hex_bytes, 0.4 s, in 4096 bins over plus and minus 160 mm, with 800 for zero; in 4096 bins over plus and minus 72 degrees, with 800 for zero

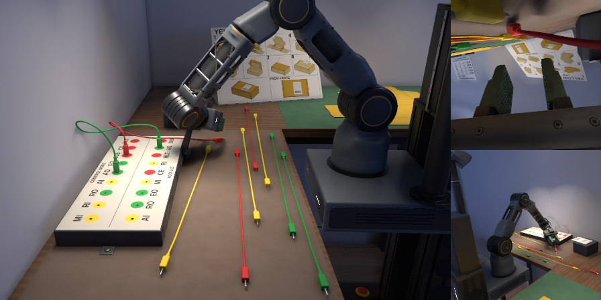R -35 375 1063, 38 46 81, -90 -2 43, 37. Base. Camera 442, 0 40 92, 100 0 0

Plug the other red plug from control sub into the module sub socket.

9047BB92D80B801809A7C800800800
